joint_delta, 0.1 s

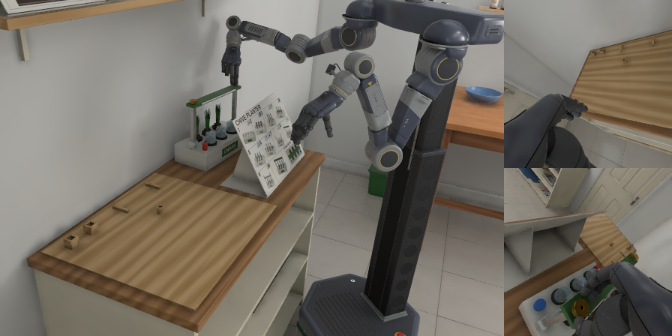R joints 69 73 -40 33 74 -111 -105, 414 -580 280, 0 0 -100, 41 91 0, 31, tips 15 24 124, 23 70 126, 7 69 125, -10 40 66, -21 39 59. L joints -13 26 1 126 -8 -115 5, 430 146 324, 0 0 -100, -100 0 0, 96, tips 15 12 123, 21 -106 124, 4 -106 125, -13 -107 122, -28 -104 102. Torso joints 776. Base. Camera 1070 1239 835, -34 -83 -45, -93 36 5

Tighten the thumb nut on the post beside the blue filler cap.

R499501499496498499494499t500500500i500500500m500500500r500500500l501500500 L499500499501499499500500 B500500500
